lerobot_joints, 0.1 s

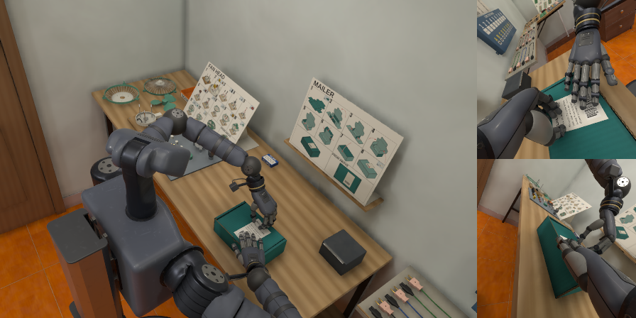R joints 53 61 -93 133 13 -32 45, 375 -83 31, 21 21 -95, 53 80 29, 30, tips 56 104 74, 27 143 97, 4 154 101, -18 144 98, -40 123 85. L joints 92 27 -107 92 111 -44 -27, 495 -1 92, -8 5 -100, -11 99 6, 20, tips 15 -29 124, 21 -64 125, 4 -65 125, -13 -65 122, -28 -67 110. Torso joints 673. Base. Camera -234 -599 1211, 53 54 -66, 77 -64 9
{"right_j1.pos": 53.0, "right_j2.pos": 61.3, "right_j3.pos": -93.5, "right_j4.pos": 133.4, "right_j5.pos": 13.1, "right_j6.pos": -31.6, "right_j7.pos": 45.0, "right_grip.pos": 31, "right_thumb_x.pos": 55.6, "right_thumb_y.pos": 103.5, "right_thumb_z.pos": 74.5, "right_index_x.pos": 26.7, "right_index_y.pos": 143.2, "right_index_z.pos": 96.6, "right_middle_x.pos": 3.8, "right_middle_y.pos": 154.1, "right_middle_z.pos": 100.8, "right_ring_x.pos": -17.7, "right_ring_y.pos": 144.5, "right_ring_z.pos": 98.5, "right_little_x.pos": -39.8, "right_little_y.pos": 122.6, "right_little_z.pos": 84.9, "left_j1.pos": 91.9, "left_j2.pos": 26.7, "left_j3.pos": -107.2, "left_j4.pos": 92.4, "left_j5.pos": 110.7, "left_j6.pos": -44.0, "left_j7.pos": -27.4, "left_grip.pos": 21, "left_thumb_x.pos": 15.3, "left_thumb_y.pos": -29.4, "left_thumb_z.pos": 124.2, "left_index_x.pos": 21.4, "left_index_y.pos": -64.5, "left_index_z.pos": 125.5, "left_middle_x.pos": 3.9, "left_middle_y.pos": -64.8, "left_middle_z.pos": 125.3, "left_ring_x.pos": -13.0, "left_ring_y.pos": -65.0, "left_ring_z.pos": 121.7, "left_little_x.pos": -27.7, "left_little_y.pos": -67.2, "left_little_z.pos": 109.6, "t1.pos": 672.7, "forward.pos": 0.0, "left.pos": 0.0, "turn_left.pos": 0.0}

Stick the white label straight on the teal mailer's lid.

{"right_j1.pos": 54.5, "right_j2.pos": 61.1, "right_j3.pos": -94.3, "right_j4.pos": 133.2, "right_j5.pos": 15.9, "right_j6.pos": -31.9, "right_j7.pos": 44.1, "right_grip.pos": 31, "right_thumb_x.pos": 56.4, "right_thumb_y.pos": 104.0, "right_thumb_z.pos": 74.5, "right_index_x.pos": 27.0, "right_index_y.pos": 143.3, "right_index_z.pos": 97.2, "right_middle_x.pos": 4.8, "right_middle_y.pos": 153.6, "right_middle_z.pos": 101.9, "right_ring_x.pos": -17.7, "right_ring_y.pos": 145.5, "right_ring_z.pos": 97.4, "right_little_x.pos": -39.8, "right_little_y.pos": 122.6, "right_little_z.pos": 84.8, "left_j1.pos": 91.5, "left_j2.pos": 26.4, "left_j3.pos": -107.3, "left_j4.pos": 91.6, "left_j5.pos": 111.1, "left_j6.pos": -44.6, "left_j7.pos": -27.8, "left_grip.pos": 28, "left_thumb_x.pos": 15.4, "left_thumb_y.pos": -29.3, "left_thumb_z.pos": 124.2, "left_index_x.pos": 21.4, "left_index_y.pos": -64.4, "left_index_z.pos": 125.5, "left_middle_x.pos": 3.9, "left_middle_y.pos": -77.8, "left_middle_z.pos": 130.0, "left_ring_x.pos": -13.1, "left_ring_y.pos": -65.1, "left_ring_z.pos": 121.8, "left_little_x.pos": -27.8, "left_little_y.pos": -67.0, "left_little_z.pos": 109.5, "t1.pos": 672.2, "forward.pos": 0.0, "left.pos": 0.0, "turn_left.pos": 0.0}
